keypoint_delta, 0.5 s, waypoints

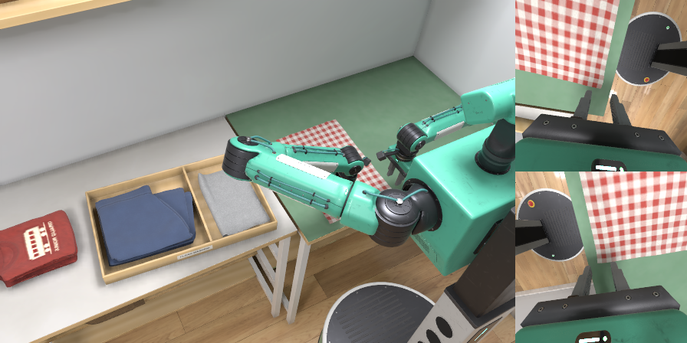R 516 1274 1055, -1 100 2, -45 -2 89, 36. L 310 1273 945, 2 100 0, 47 -1 -88, 36. Base. Camera 2166, 2 76 64, 100 -3 0

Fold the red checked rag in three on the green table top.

R501582500502500496502501496 L505583501495501498497500500 B500500500
